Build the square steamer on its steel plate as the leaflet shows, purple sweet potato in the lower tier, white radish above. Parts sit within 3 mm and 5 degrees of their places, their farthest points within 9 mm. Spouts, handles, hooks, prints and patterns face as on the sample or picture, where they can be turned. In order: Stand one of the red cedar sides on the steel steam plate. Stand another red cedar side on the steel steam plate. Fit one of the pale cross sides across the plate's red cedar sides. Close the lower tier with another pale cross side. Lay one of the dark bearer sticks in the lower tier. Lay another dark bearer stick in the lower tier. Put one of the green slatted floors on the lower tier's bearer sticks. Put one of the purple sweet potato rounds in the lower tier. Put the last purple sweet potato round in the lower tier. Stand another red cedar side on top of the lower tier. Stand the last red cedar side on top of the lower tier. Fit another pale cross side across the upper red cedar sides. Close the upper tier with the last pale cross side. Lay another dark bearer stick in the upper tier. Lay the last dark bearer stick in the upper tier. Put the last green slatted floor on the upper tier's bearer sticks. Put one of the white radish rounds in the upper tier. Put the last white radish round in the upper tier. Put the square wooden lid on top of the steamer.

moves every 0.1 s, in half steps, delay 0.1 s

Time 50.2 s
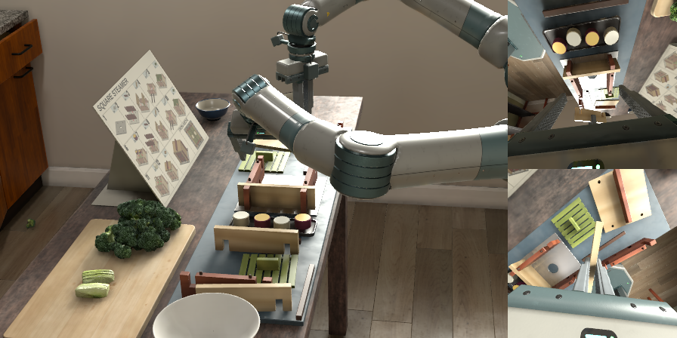C525 R519703744500600500578500562012e583624800 L500698688513579560402500521126e537649576

R474502453499452502500 L517532574
R475502452499452502500 L522538589e473510569
R475504452499454502500 L523542595
R476504450501454503500 L521540591
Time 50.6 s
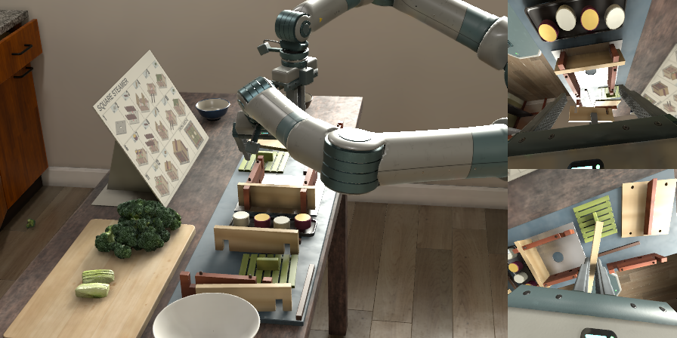C525 R514704736500600500557500582012e577627793 L503704702513579560402501521126e533651586

R475504452501454503500 L518540577
R473508450500454500500 L514540555
R475512452500454500500 L511540534
R481520461500464500500 L506540516e495522514
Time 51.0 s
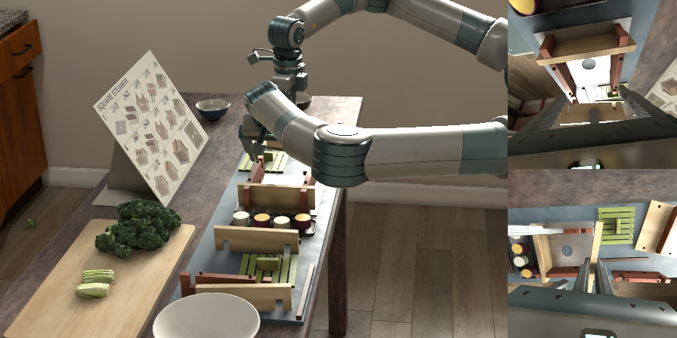C525 R509706727500600500532500595012e571630786 L505711713513579560402501521126e530655595

R489524473499474502500 L504538505e497516508
R496518488 L504536501e498522503
L503532502e499520502
L504532501e497520508
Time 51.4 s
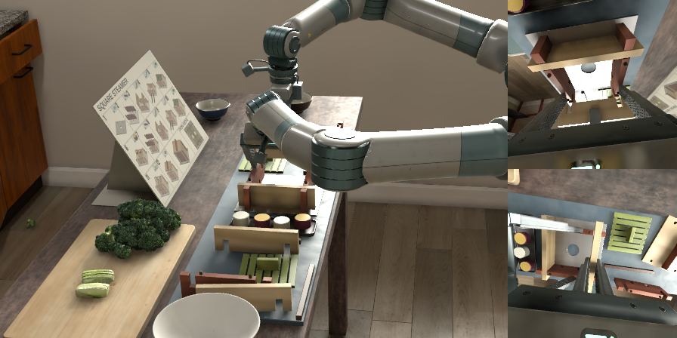C525 R508709724500600500521500598012e569632784 L505715714513578561402500521126e530656595

L504532501497500501500e497520508
Le497518508
R497500501501500498500
hold
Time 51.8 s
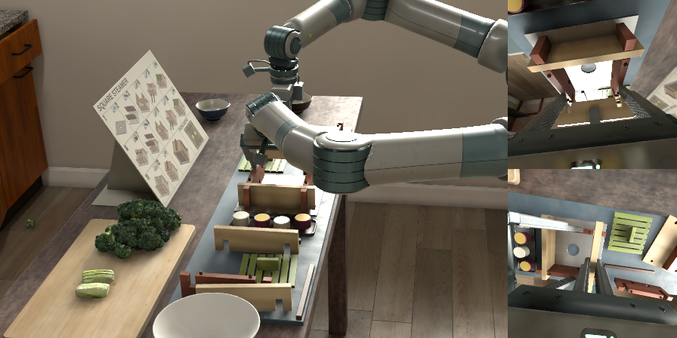C525 R508709724500600500521500598012e569632783 L505715714513578562402500521126e530657595

hold
R499500504
R498502506
R498504506
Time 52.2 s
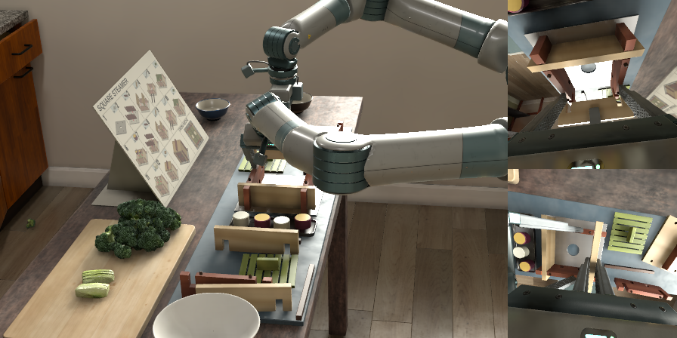C525 R508709724500600500521500598012e568633783 L505715714513578562402500521126e530658595

R501508503
R501514503
R500522500
R499528502
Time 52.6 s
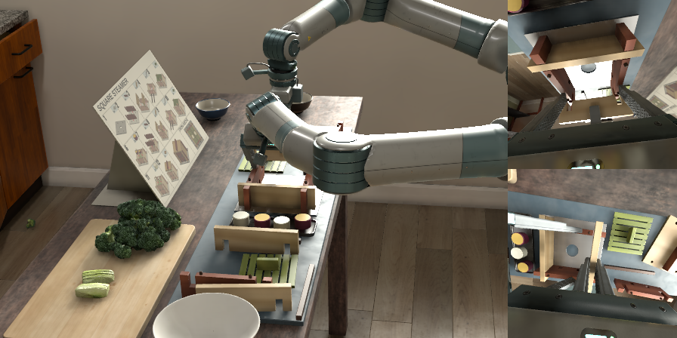C525 R508712724500600500521500598012e568634783 L505715714513578562402500521126e530658595

R500530500
R502534501e497514501
R502536501e497514501
R502536501
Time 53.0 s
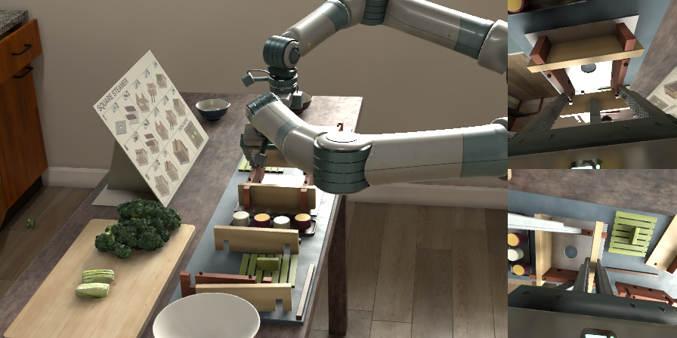C525 R508716724500600500521500598012e568636783 L505715714513578562402500520126e530658595

R502536501500500500500
R502536501
R501538503
R499532502
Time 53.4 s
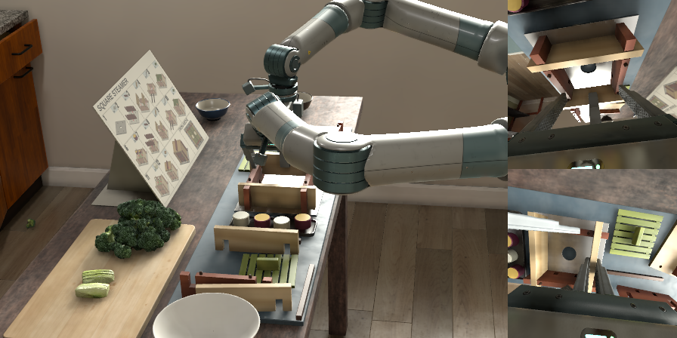C525 R508721724500600500521500598012e567638783 L505715714513578562402500520126e530658595

R499526502
hold
hold
R499508502
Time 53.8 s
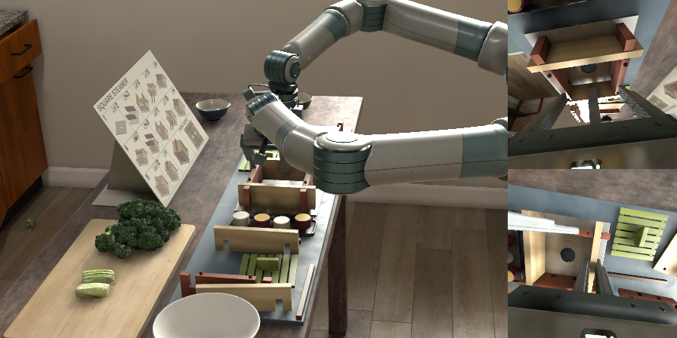C525 R508724724500600500521500598012e566640783 L505715714513577562402500520125e530658595

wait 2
R499516502
R499524502
R499524502
hold
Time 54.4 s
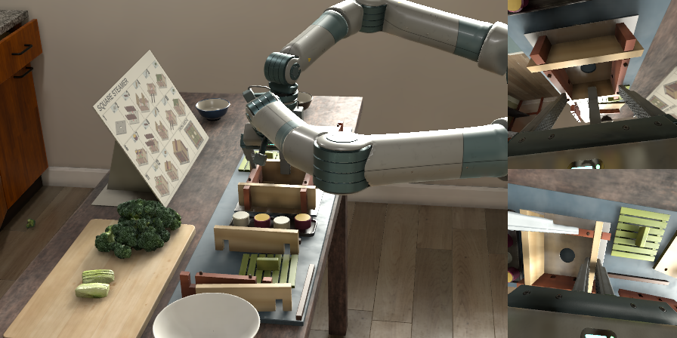C525 R508725724500600500521500598012e566640783 L505715714513578562402500520125e530658595

hold
R499510502 L504518501
R499502502500500500510 L504506501
R499500502 L504494501
L504484501
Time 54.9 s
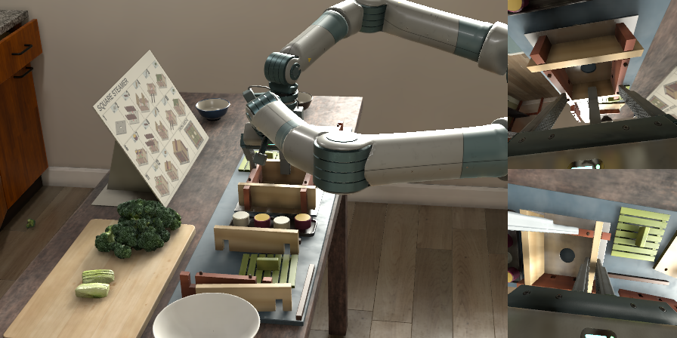C525 R507726724500600500521500598022e566641783 L505715714513578561402500520125e530657595

L506482499
hold
hold
hold
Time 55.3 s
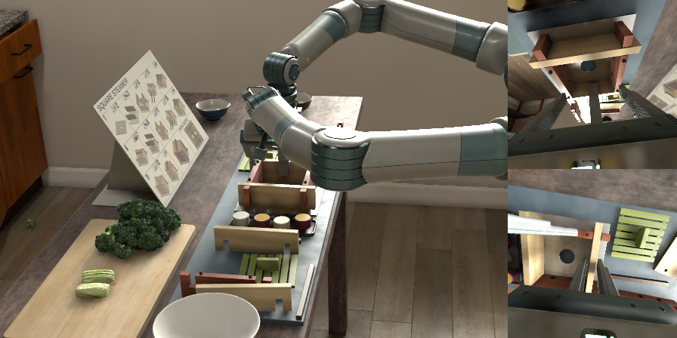C525 R507725724500600500521500598022e567640784 L506713714513579560402500521126e530655595

hold
R503476499 L502478501e500484507
R503450499 L504458498500502500500
R503418499 L506450480494514501500
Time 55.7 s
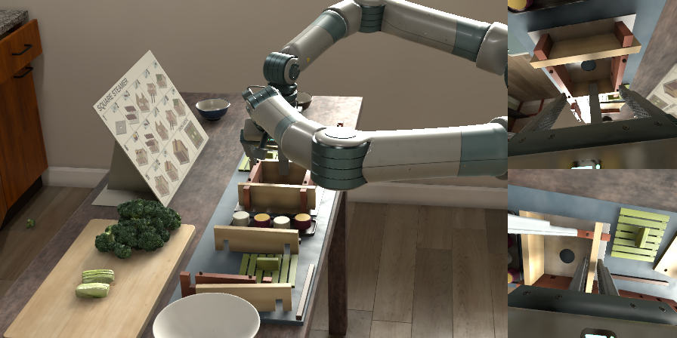C525 R507723724500600500521500598022e567638784 L505712714513579560402500521126e531653595

R506402506 L512462460488528504500
R511402534 L514478444484538506500
R520412567 L514488440484542506460
R529436599e550472565 L513492439484544506460
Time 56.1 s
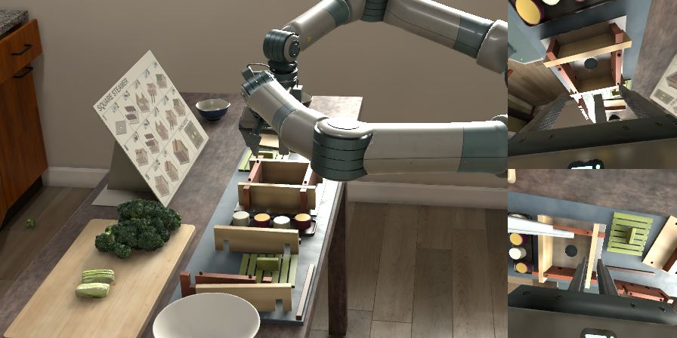C525 R508707727500600500521500598022e571630787 L507706707520583552407500536126e531650595

R534456617e558484578 L513492439484544509460
R538470627e562492580 L513492439483544510460
R536474628 L511494437485542512460
R538474627 L511494437485542512469e502484504
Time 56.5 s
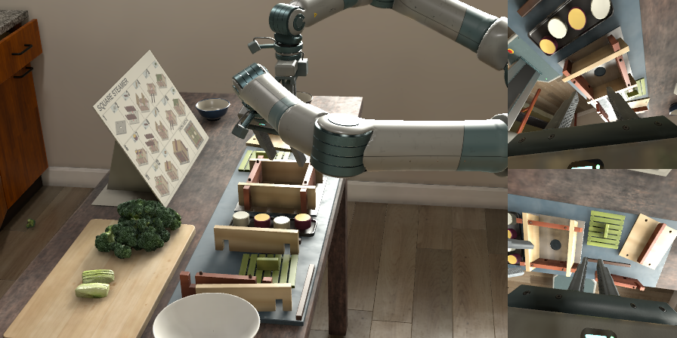C525 R513699747500600500521500598022e583628801 L509704696527588538420499559045e531648596

R536474626 L509494436487542513500e501480506
R536474618 L506492437487542513500
R532480606 L506494437488542514500
R523500576 L506494437488542514500
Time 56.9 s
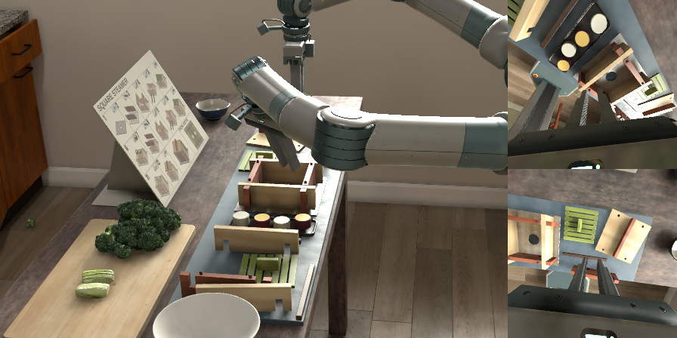C525 R519695769500600500521500598022e595628813 L510704686528593524437499578023e532645594

R513518545 L506492437490544515500
R507520519 L505492438492544516500
L504492437492542516500e509484480
L505492438493542517500e511484473
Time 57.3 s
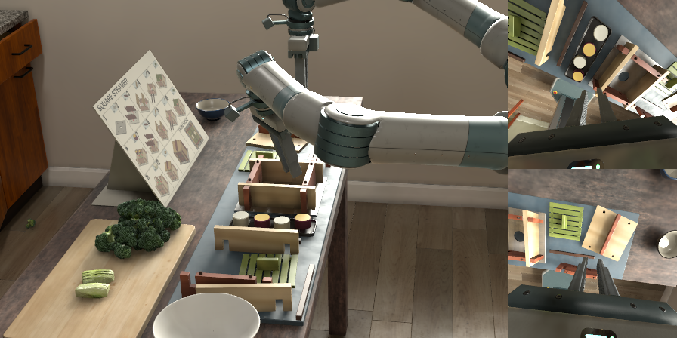C525 R521697777500600500521500598022e597631817 L511702675524596511459499591023e533643591

L505492438493542517500e512484472
L504492440495542518500
L504494440498544518500
L503494442498542518500
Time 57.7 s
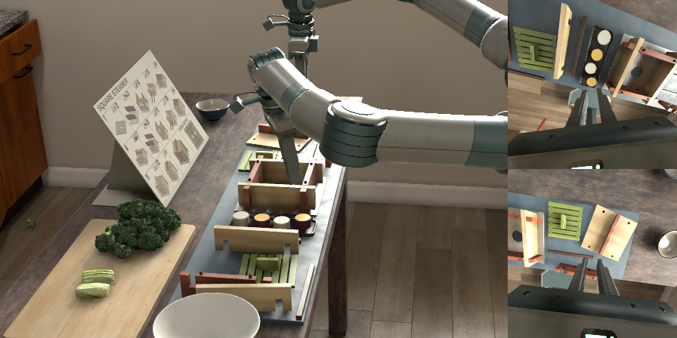C525 R521697777500600500521500598022e597631817 L511701665515599503484500599023e536640584

L503496442499542519500
L502504443500542517500
L503518446500540517500
L504552459501532513500e513532456
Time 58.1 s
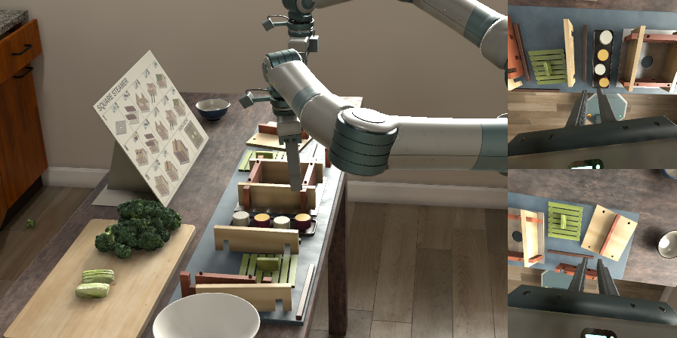C525 R521697777500600500521500598022e597631817 L511701655505600500510499600023e540641574

L502586475500520507500e505542472
L503602488
L501600496
L501580498
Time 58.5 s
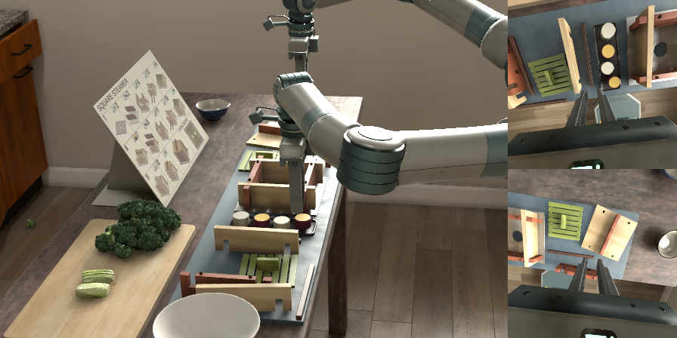C525 R521698777500600500521500598022e597631817 L512716650500600500522500598023e540649570

L503560499
L504534501502500501500
hold
hold
